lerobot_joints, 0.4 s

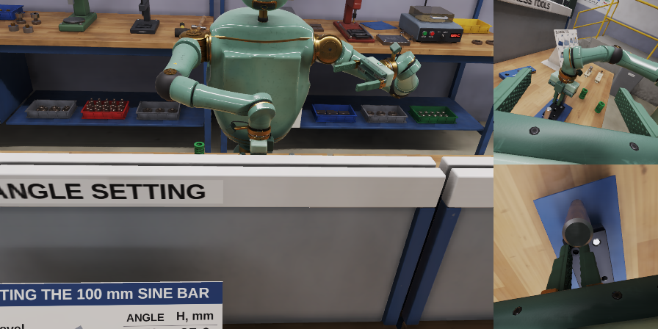R joints 94 17 -92 87 119 -105 17, 505 -44 78, 1 0 -100, -100 7 -1, 11. L joints 24 65 8 123 -63 61 -51, 423 225 351, 32 -94 -7, -93 -33 13, 110. Torso joints 309. Base. Camera 1631 -187 806, -84 8 -53, 7 100 4
{"right_j1.pos": 94.1, "right_j2.pos": 16.8, "right_j3.pos": -91.8, "right_j4.pos": 86.7, "right_j5.pos": 118.8, "right_j6.pos": -104.9, "right_j7.pos": 17.2, "right_grip.pos": 10, "left_j1.pos": 23.7, "left_j2.pos": 65.0, "left_j3.pos": 8.1, "left_j4.pos": 123.2, "left_j5.pos": -63.0, "left_j6.pos": 61.1, "left_j7.pos": -50.6, "left_grip.pos": 100, "t1.pos": 308.8, "forward.pos": 0.0, "left.pos": 0.0, "turn_left.pos": 0.0}

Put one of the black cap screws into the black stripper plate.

{"right_j1.pos": 100.0, "right_j2.pos": 16.4, "right_j3.pos": -100.4, "right_j4.pos": 86.8, "right_j5.pos": 121.0, "right_j6.pos": -96.3, "right_j7.pos": 66.9, "right_grip.pos": 0, "left_j1.pos": 24.0, "left_j2.pos": 65.1, "left_j3.pos": 7.8, "left_j4.pos": 123.1, "left_j5.pos": -63.0, "left_j6.pos": 61.1, "left_j7.pos": -50.5, "left_grip.pos": 100, "t1.pos": 308.6, "forward.pos": 0.0, "left.pos": 0.0, "turn_left.pos": 0.0}
